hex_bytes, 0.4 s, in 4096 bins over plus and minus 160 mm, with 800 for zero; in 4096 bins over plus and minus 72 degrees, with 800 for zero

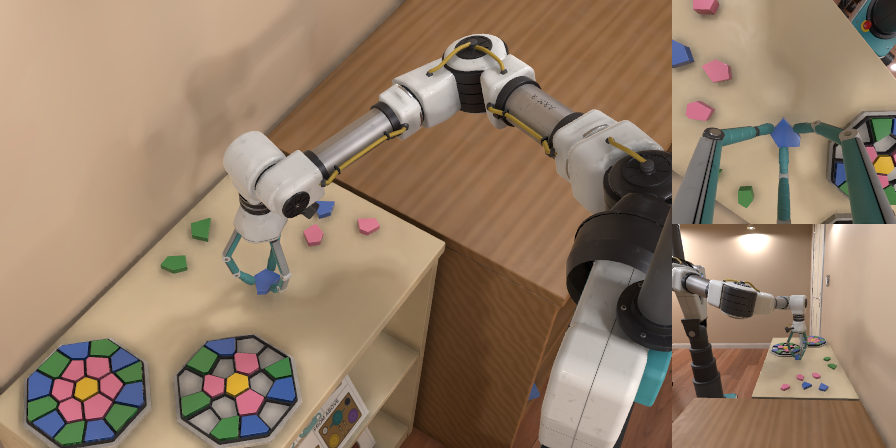R -107 1373 977, 0 100 0, -36 0 -93, 33, tips 0 -23 199, 20 11 199, -20 11 199. Base. Camera 1418, 1 78 62, 100 -1 0

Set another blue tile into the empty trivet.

7F6AF78027F5804BDFE5B80080D7FA7F37F97FA80D7F97FA800800800
